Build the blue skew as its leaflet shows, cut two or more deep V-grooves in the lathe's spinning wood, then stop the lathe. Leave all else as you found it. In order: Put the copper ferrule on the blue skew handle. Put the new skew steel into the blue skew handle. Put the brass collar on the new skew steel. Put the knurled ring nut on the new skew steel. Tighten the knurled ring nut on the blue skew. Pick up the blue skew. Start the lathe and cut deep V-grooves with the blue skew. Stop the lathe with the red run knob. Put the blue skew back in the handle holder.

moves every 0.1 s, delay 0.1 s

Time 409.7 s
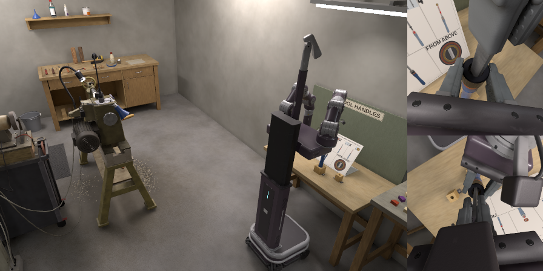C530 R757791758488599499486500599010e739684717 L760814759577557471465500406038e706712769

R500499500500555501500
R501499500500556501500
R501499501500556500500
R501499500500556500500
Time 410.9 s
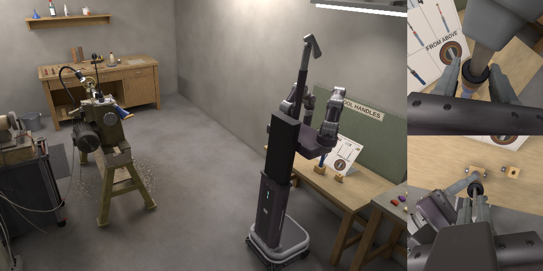C530 R759791759508599509573500432010e735679716 L760814759577557472465500406047e706712769

R500499497500557500500
R499499497500557500500
R499499496501556500500
R499499496501557500500
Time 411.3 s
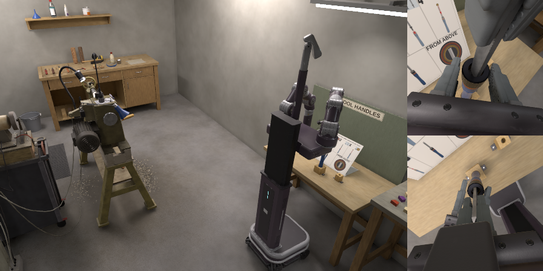C530 R759791758512599499499499400010e733681718 L760814759577557472465500406047e706712769

R499499497501556500500
R499499497501555500500
R498499498501551500500
R498499498501540500500 L499499499500500500460
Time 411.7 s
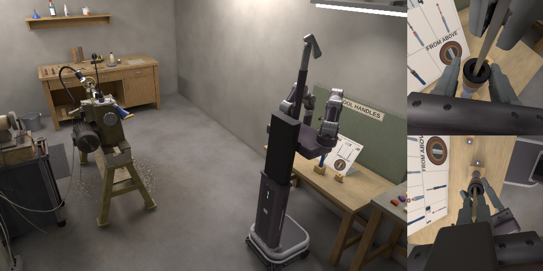C530 R759791757508599491426499433010e734684719 L760814759577557472465500406047e706712769

R499499498501509499500 L499499499500500500460
R501499499500475499500 L500500499500500500461
R501499500499454499500
R501499500500447499500
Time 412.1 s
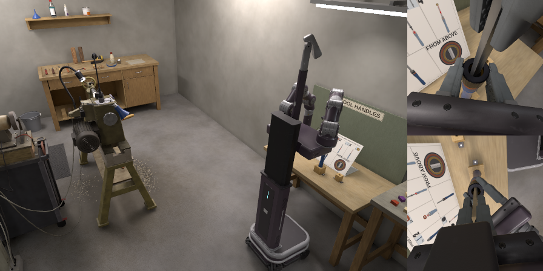C530 R759791757507599490416500445010e734684719 L760814759577557471465500406038e706712769

R501499500500445500500 L500500499
R500499500499444500500
R500499500499444499500
R499499500499444499500
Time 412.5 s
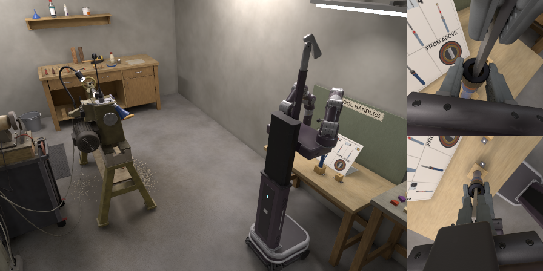C530 R759791758511599498481501402010e733682718 L760814758577557471465500406038e706712769

R499499501499444499500
R499499501499444499500
R499499500500443499500
R499499500500443499500
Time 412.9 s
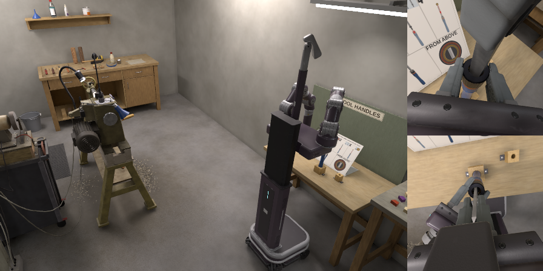C530 R759791759509599507559500419010e734680716 L760814758577557471465500406038e706712769

R498499500500443499500
R498499499500443498500
R498499499500444498500
R498499499500444498500 L500500499
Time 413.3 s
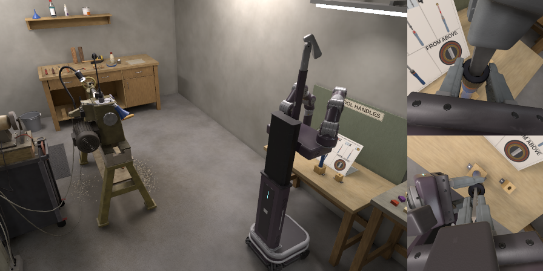C530 R758791759500599512599501489010e737679715 L760814759577557471465500406038e706712769

R498499498500443499500
R498499498500443499500
R498499497500444499500
R498499497500444499500
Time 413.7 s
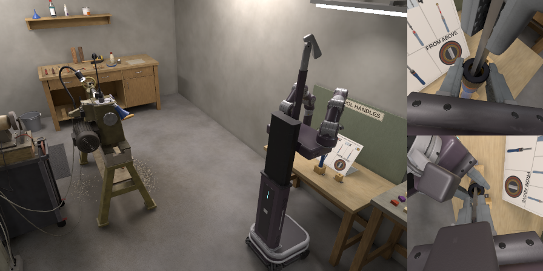C530 R757791759491599509575501566010e739682715 L760814759577557471465500406038e706712769

R499500497501444499500
R499500497501445499500
R499499497501449499500
R499499497501456499500
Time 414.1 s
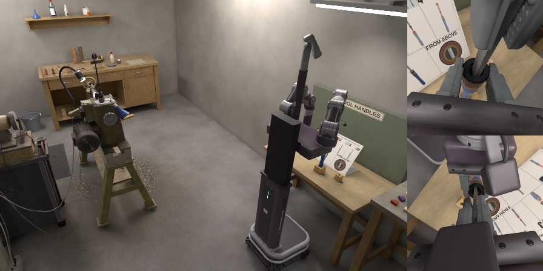C530 R757791758488599500503500600010e740684717 L760814758577557471465500406038e706712769

R500499498500473500500 L500500499
R500499498500490500500
hold
hold
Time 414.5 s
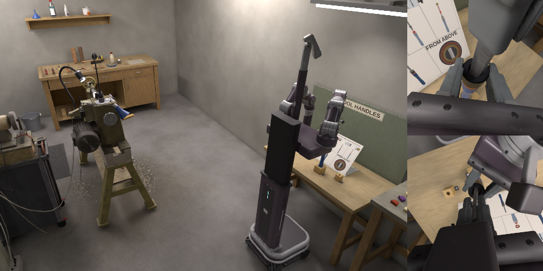C530 R757791758489599495462500592010e739686718 L760814758577557471465500406038e707712769

R499499500501518500500 L500499499500500500510
R499499501501537500500 L500499499500500500509
R499499501500548500500
R500499500500553500500 L499499499
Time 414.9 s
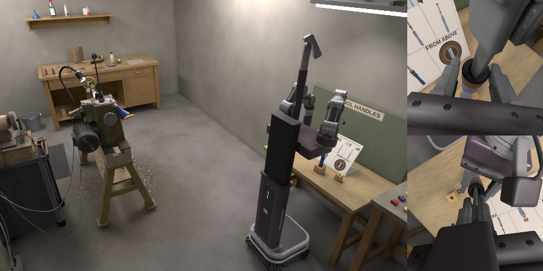C530 R757791758488599499487499599010e739685717 L760814759577557471465500406048e707713769

R500499500500555500500
R501499500500556501500
R501499501500555501500
R501499501500556500500
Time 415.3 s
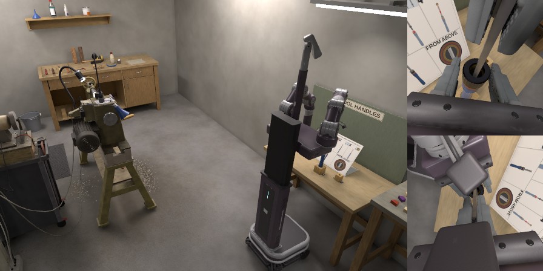C530 R757791759491599508562500578010e739682715 L760814759577557471465500406047e706712770

R501499500500556500500
R501499499501556501500
R501499499501556501500
R502499498500556501500
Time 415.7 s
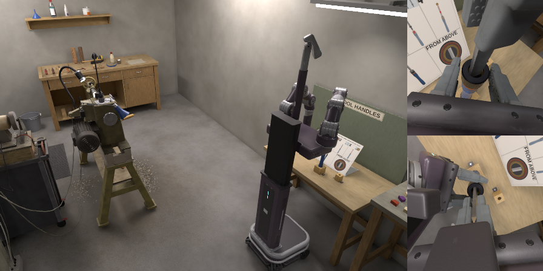C530 R758791759499599512600500508010e737680715 L760814759577557471465500406047e706712770

R502499498500557501500
R501499498501556501500
R500499498501556501500
R500499498501557500500
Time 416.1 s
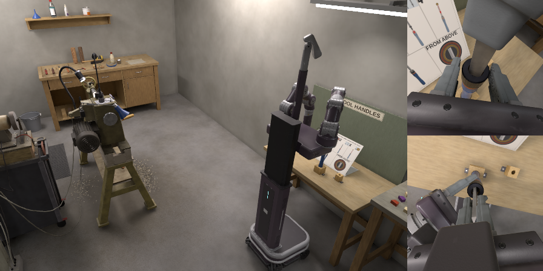C530 R759791759508599508573500432010e735679716 L760814759577557471465500406047e706712770

R500499497501557500500
R500499497501556500500
R500499497501556501500
R499499497501556501500
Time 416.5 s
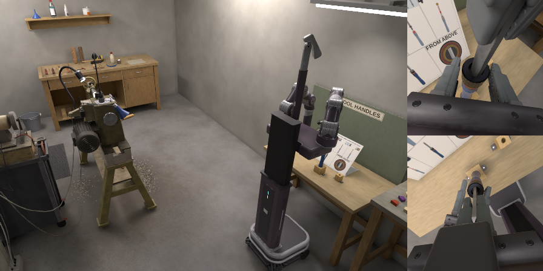C530 R759791758512599499499500400010e733681718 L760814759577557471465500406047e706712770

R499499497501556500500
R498499497501555500500
R498499497501551500500
R498499498500541500500 L500499499500500500460
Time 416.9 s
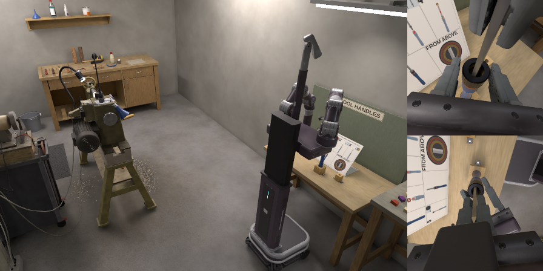C530 R759791757507599491426500433010e734684719 L760814759577557471465500406047e706712769

R499499498500508499500 L500499499500500500460
R501499499500474499500 L500499499501500500462
R501499499500455499500
R501499500500447499500
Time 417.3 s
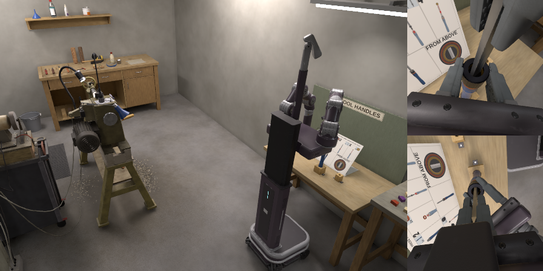C530 R759791757506599490416500445010e734684719 L760814759577558471465500406038e706712769

R500499500500444499500
R500499501499443500500
R500499501499444500500
R499499500499444499500 L500499499
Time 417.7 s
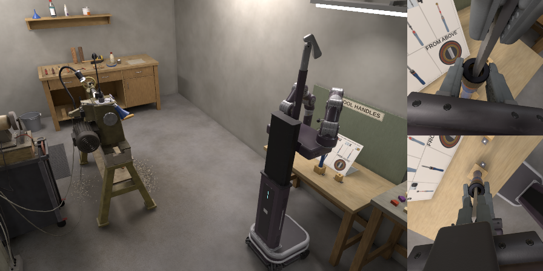C530 R759791758512599499482501402010e733682718 L760814758577558471465500406038e707712769

R499499500499443499500
R498499500499444499500 L499499499
R498499500500444499500
R498499500500443499500
